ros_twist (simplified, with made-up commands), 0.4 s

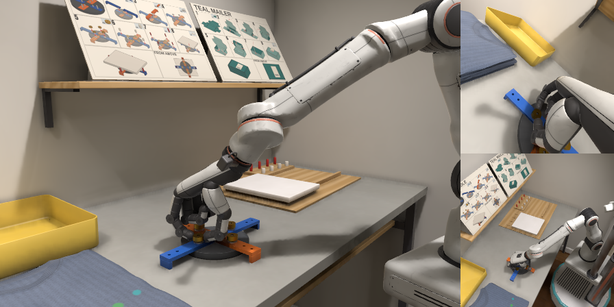R 414 523 24, 0 0 -100, 90 43 0, 6, tips 17 46 155, 30 85 156, 9 63 99, -14 59 88, -31 58 80. Base. Camera -263 913 358, 81 -56 -18, -57 -82 0

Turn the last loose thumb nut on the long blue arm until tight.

twist: {linear: {x: 0.000, y: 0.000, z: 0.000}, angular: {x: 0.00, y: 0.00, z: 0.00}}
gripper: {position: 0.011}
thumb: {thumb_x: 0.003, thumb_y: -0.023, thumb_z: 0.005}
index: {index_x: -0.006, index_y: 0.023, index_z: 0.004}
middle: {middle_x: 0.000, middle_y: 0.000, middle_z: 0.000}
ring: {ring_x: 0.000, ring_y: 0.000, ring_z: 0.000}
little: {little_x: 0.000, little_y: 0.000, little_z: 0.000}
cmd_vel: {linear: {x: 0.000, y: 0.000}, angular: {z: 0.000}}
